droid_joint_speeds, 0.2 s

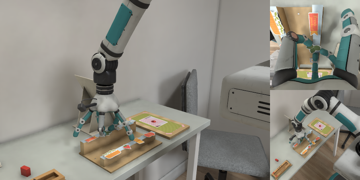R joints -9 57 91 3 33 60, 614 97 52, -2 2 -100, 60 -80 -3, 32, tips 0 -26 133, 97 -31 141, 13 19 133, -14 20 132, -98 -32 140. Torso joints 777. Base. Camera -10 630 451, 65 -71 -28, -74 -68 2

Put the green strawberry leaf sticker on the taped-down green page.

[0.00, -0.03, 0.01, 0.00, 0.02, 0.00, 0.89, 0.000, 0.000, 0.000, 0.000, 0.000, 0.000, 0.000, 0.000, 0.000, -0.005, -0.003, 0.001, 0.005, 0.000, 0.005, 0.000, 0.000, 0.000, 0.00]
